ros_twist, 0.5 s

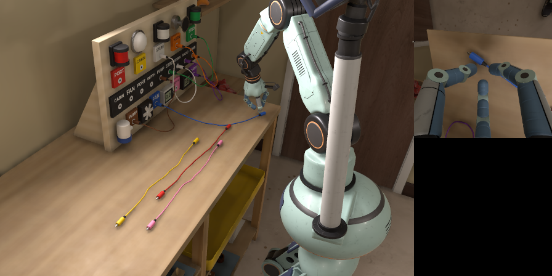R 319 -399 52, -16 -29 -94, 43 84 -33, 22, tips 0 -19 146, 16 9 147, -17 10 146. Base. Camera -103 1043 877, 34 -76 -56, -90 -44 4

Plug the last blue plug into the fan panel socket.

twist: {linear: {x: -0.018, y: -0.038, z: -0.045}, angular: {x: 0.01, y: -0.01, z: 0.01}}
gripper: {position: 0.023}
thumb: {thumb_x: 0.000, thumb_y: 0.000, thumb_z: 0.000}
index: {index_x: 0.000, index_y: 0.000, index_z: 0.000}
middle: {middle_x: 0.000, middle_y: 0.000, middle_z: 0.000}
cmd_vel: {linear: {x: 0.000, y: 0.000}, angular: {z: 0.000}}
